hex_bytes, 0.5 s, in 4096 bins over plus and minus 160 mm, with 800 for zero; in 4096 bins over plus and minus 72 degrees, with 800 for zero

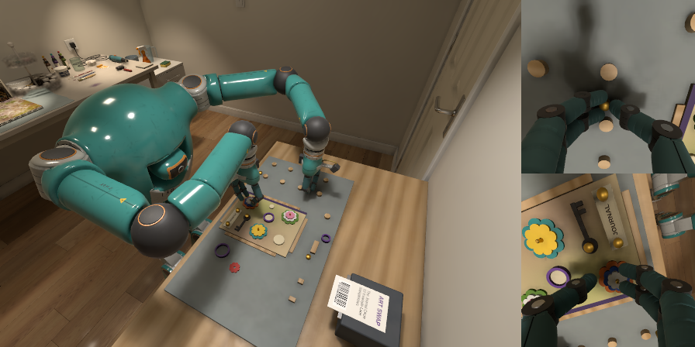R -55 581 524, 0 100 0, -72 0 70, 25, tips 0 -22 146, 12 20 147, -12 20 147. L 145 616 596, 0 100 0, -47 0 -88, 3, tips 0 10 145, 12 -9 146, -12 -11 146. Base. Camera 641, -2 67 74, 100 3 0

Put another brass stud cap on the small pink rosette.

C4F4FC79B7FD8007E9CDA8008008008008008008008008007EE8A070B800800800FFF800800800800800800800800800800800800
